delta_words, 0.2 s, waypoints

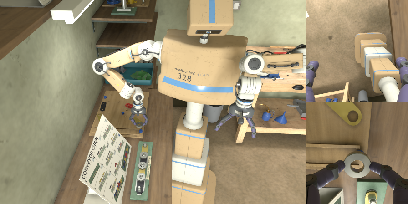R -94 1077 1119, 0 100 -1, 100 0 -8, 39, tips 0 -28 146, 0 28 146. L 338 716 697, 0 100 0, -96 0 28, 126, tips 0 75 146, 0 -74 147. Base. Camera 1160, 0 63 78, 100 0 0

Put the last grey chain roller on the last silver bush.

R right 13 down 1 near 48 tipaway 1 close 15t500518495i500474491 L right 0 tipaway 0 B500500500
